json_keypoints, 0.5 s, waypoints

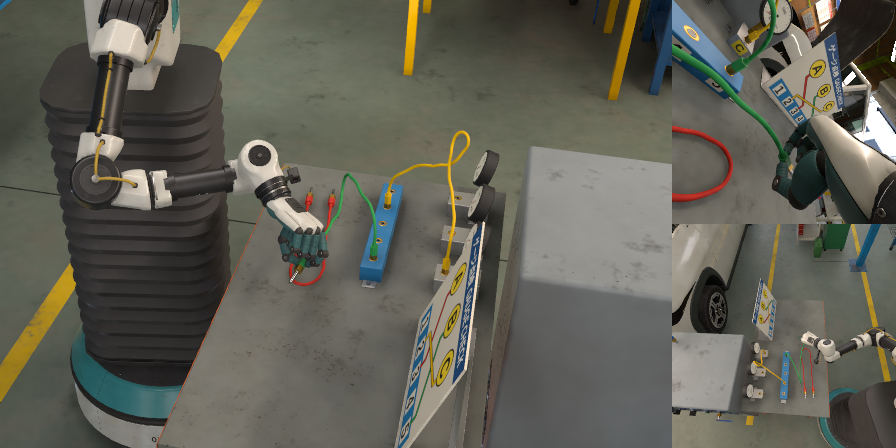R 371 -515 71, -3 -50 -86, 85 -46 24, 3, tips 18 33 107, 18 58 108, 7 45 62, -10 43 56, -22 42 51. Base. Camera 412 -1885 1214, 1 80 -60, 100 1 3
{"arm": {"points": [374.0, -454.8, 175.2, 361.0, -509.5, 68.6, 380.9, -520.3, 74.3], "thumb": [17.7, 33.3, 106.6], "index": [18.3, 58.1, 107.7], "middle": [6.8, 45.1, 62.3], "ring": [-10.0, 43.4, 55.6], "little": [-22.0, 42.1, 51.0]}, "base": [0.0, 0.0, 0.000]}

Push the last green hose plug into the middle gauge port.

{"arm": {"points": [356.0, -430.5, 217.6, 389.5, -456.3, 104.8, 400.5, -470.7, 113.2], "thumb": [18.0, 41.6, 102.0], "index": [19.3, 50.1, 103.0], "middle": [6.8, 44.3, 63.0], "ring": [-10.1, 43.7, 55.4], "little": [-21.4, 41.7, 51.1]}, "base": [0.1, 0.0, 0.000]}
